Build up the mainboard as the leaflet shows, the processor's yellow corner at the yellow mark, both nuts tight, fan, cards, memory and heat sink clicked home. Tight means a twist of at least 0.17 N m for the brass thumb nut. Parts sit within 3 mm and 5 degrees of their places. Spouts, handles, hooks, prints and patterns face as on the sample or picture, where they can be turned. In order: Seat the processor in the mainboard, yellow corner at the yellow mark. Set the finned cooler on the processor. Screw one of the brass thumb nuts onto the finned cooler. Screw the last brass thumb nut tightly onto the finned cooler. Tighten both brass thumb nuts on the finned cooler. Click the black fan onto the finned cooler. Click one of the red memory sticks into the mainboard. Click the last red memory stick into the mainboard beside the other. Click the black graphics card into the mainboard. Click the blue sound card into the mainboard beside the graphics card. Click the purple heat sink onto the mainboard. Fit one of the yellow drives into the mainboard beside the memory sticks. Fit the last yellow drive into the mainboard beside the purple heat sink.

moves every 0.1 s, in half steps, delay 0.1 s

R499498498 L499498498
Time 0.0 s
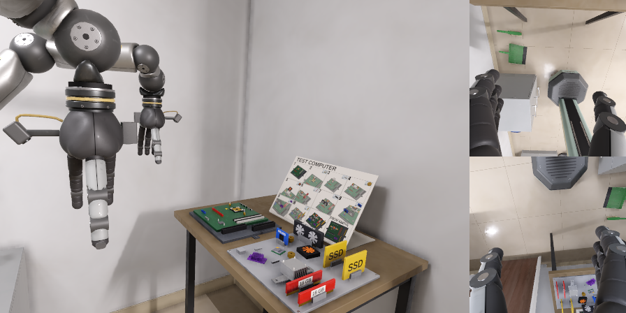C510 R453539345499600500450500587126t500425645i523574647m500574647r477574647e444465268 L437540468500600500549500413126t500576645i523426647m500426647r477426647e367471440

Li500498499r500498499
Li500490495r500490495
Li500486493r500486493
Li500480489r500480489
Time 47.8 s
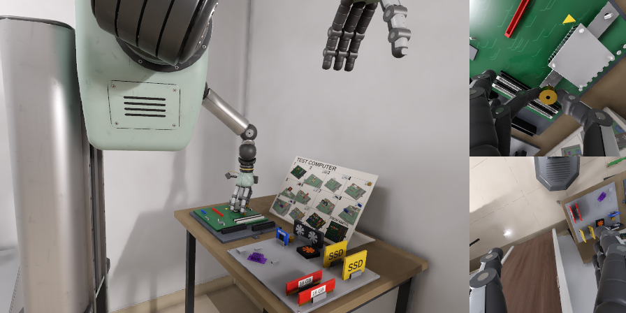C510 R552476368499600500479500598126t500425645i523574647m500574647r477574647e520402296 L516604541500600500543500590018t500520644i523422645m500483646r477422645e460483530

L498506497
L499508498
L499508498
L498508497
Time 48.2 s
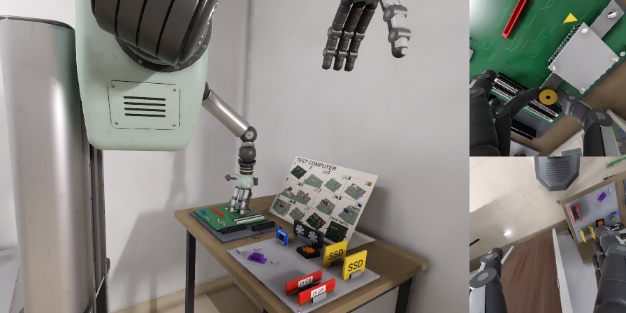C510 R552476368499600500479500598126t500425645i523574647m500574647r477574647e520402296 L516606541500600500543500590018t500519644i523422645m500483646r477422645e461484529

L498506497
hold
L499496498
hold
hold
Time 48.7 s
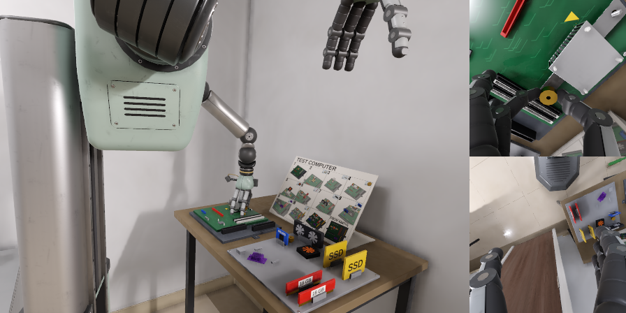C510 R552476368499600500479500598126t500425645i523574647m500574647r477574647e520402296 L516607541500600500543500590018t500520645i523422645m500484646r477422645e462484529

hold
hold
hold
L497498500500534500500
L497498500500568500500t500492497m500511496
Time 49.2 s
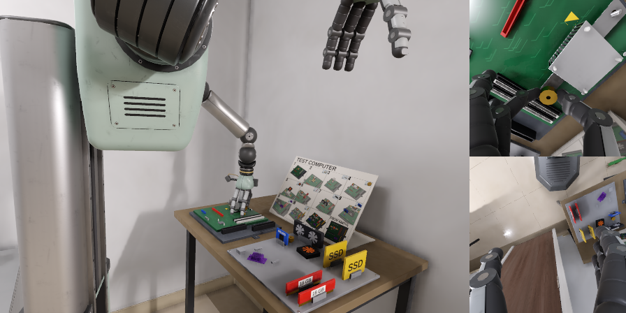C510 R552476368499600500479500598126t500425645i523574647m500574647r477574647e520402296 L516607541500600500551500586018t500520645i523422645m500484646r477422645e462484529

L499498498500574500500t500497499m500504499
L498498497501564502500t500501500m500499500
L498498497502540499500
Lt500501500
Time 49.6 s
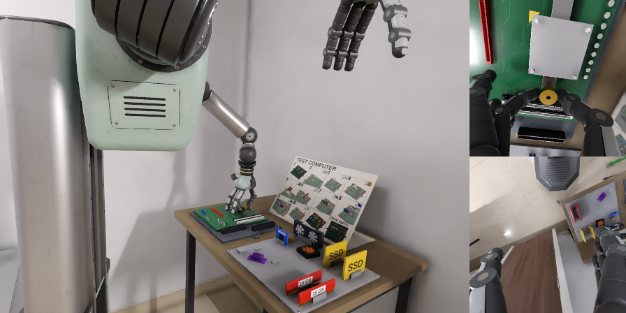C510 R552476368499600500479500598126t500425645i523574647m500574647r477574647e520402296 L516607541500600500584500555022t500521645i523422645m500482646r477422645e462484529

L494498495500502500500t500501500m500499500
L490498490t500503500m500497500
L484498477t500507500i500492496m500493500r500492496
L481498462t500510499i500484491m500489500r500486492
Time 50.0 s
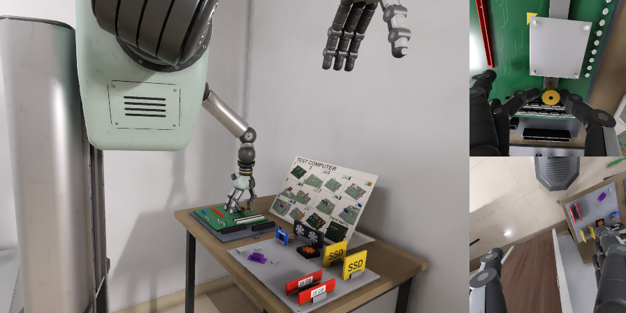C510 R552476368499600500479500598126t500425645i523574647m500574647r477574647e520402296 L515607539500600501584499554031t500528645i523421644m500479646r477421645e460483530

L478498459t500508499i500483490r500486492
L476500466t500504499i500485490r500487491
L470500475t500499499i500490492m500497500r500489493
L465498484t500496499i500493494r500491494
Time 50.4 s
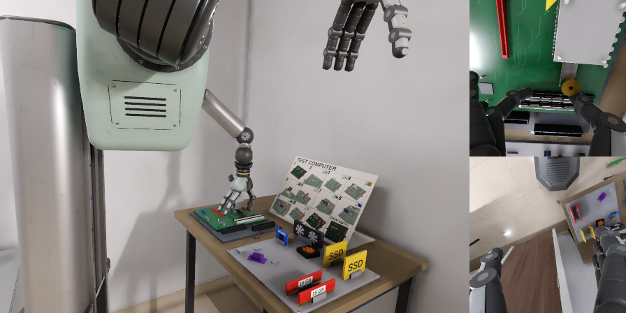C510 R552476367499600500479500598126t500425645i523574647m500574647r477574647e520402296 L511607532501600501585499553052t500540645i523402633m500470646r477404634e457483530

L464498503t500493499i500495496r500494495
L467500523t500492499r500497497
L473500536t500492499
L472500545t500491499
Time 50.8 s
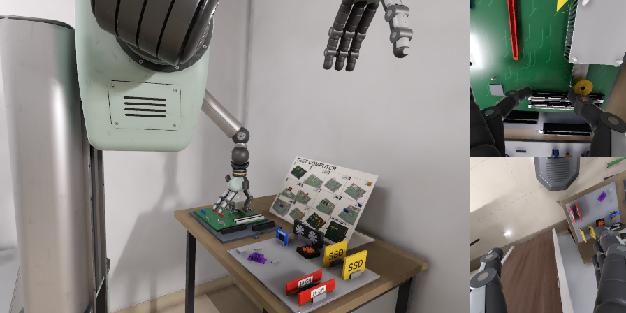C510 R552476366499600500479500598126t500425645i523574647m500574647r477574647e520402296 L509606532502600499587499550050t500537645i523397629m500470646r477398630e454482530

L476500551t500492499
L481500558t500493500
L489500561t500495500
L498502562
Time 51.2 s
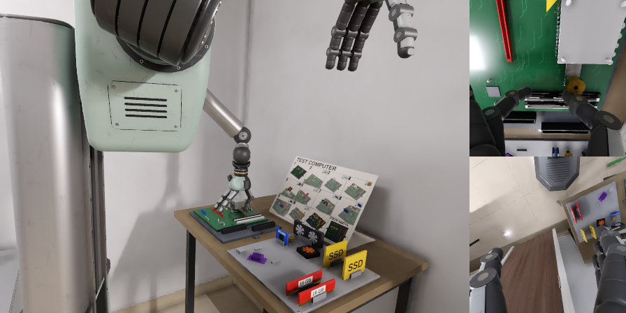C510 R552476365499600501479499598126t500425645i523574647m500574647r477574647e520402296 L511606534501600497588500548039t500526644i523397629m500470646r477398629e456483530

L501502550508484504500t500503501
L500502536t500509501
L497502522t500514502
L496502511t500517503
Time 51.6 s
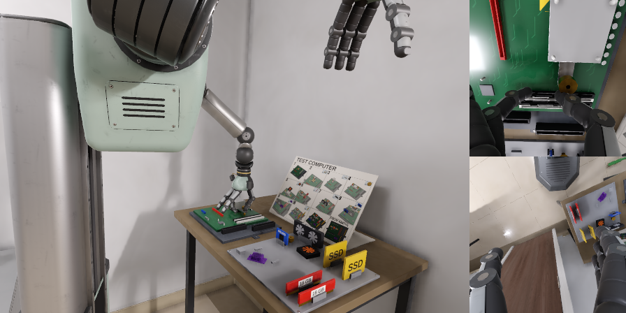C510 R552476367499600500479500598126t500425645i523574647m500574647r477574647e520402297 L513606534500600499586500550032t500520642i523397629m500470646r477398629e459484530

L488500501t500519503
L479498496t500519502
L472500494t500517502
L468500495t500514501
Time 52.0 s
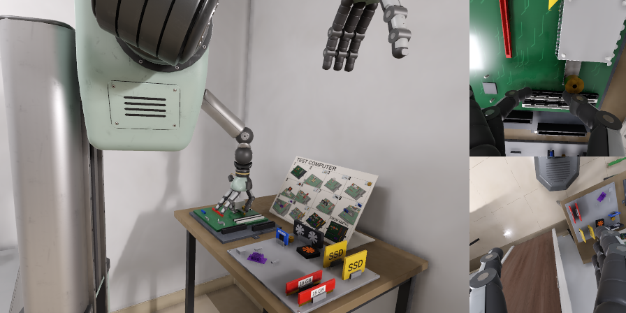C510 R552476368499600500479500598126t500425645i523574647m500574647r477574647e520402297 L511606532500600500585500552047t500535645i523397629m500470646r477398629e456483530

L466500509t500509501
L470500526t500504500
L475500540t500501500
L477500548t500499500
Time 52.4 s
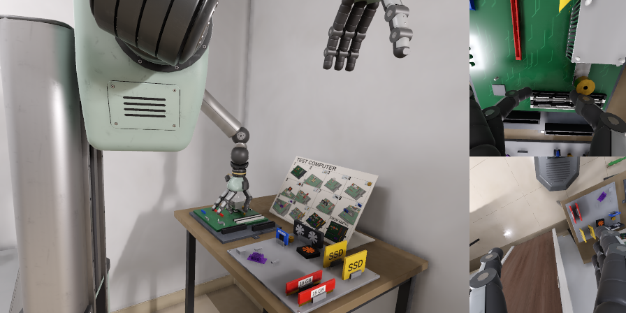C510 R552476366499600500479500598126t500425645i523574647m500574647r477574647e520402296 L508606531501600499587500550052t500540645i523397629m500470646r477398629e454482530

L483502556t500498500
L488502563t500498500
L496502566
L503502566t500503501e523500500
